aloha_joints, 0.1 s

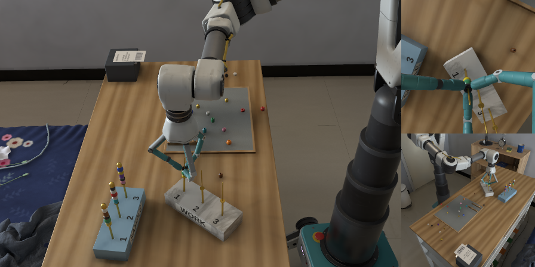R joints 68 14 -86 92 69 -90 -88, 550 57 900, -1 0 -100, -97 25 1, 10, tips 0 -11 166, 10 6 167, -10 5 167. Torso joints 459. Base. Camera 552 836 1729, -4 -75 -66, -100 9 -4
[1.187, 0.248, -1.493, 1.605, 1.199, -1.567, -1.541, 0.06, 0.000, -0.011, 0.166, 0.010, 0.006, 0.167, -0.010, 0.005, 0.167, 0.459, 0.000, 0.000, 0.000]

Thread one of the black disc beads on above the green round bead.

[1.187, 0.248, -1.492, 1.606, 1.199, -1.568, -1.541, 0.05, 0.000, -0.010, 0.166, 0.009, 0.006, 0.167, -0.009, 0.005, 0.167, 0.459, 0.000, 0.000, 0.000]
